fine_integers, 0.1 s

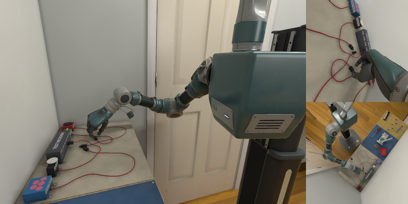R 562 -235 31, 33 -30 -90, 70 71 2, 9, tips 15 30 125, 15 64 125, 6 44 74, -10 40 66, -21 39 60. Base. Camera 328 442 383, -5 -96 -28, -100 4 1
56151,-23478,3063,10266,25036,-2143,914,1469,2964,12450,1508,6402,12520,589,4352,7432,-996,4023,6592,-2147,3866,5991,0,0,0

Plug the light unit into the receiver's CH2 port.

56194,-23447,2189,11155,24712,-2348,885,1497,3059,12375,1471,6369,12508,573,4369,7458,-1001,4003,6575,-2109,3912,5956,-11,-1,-2
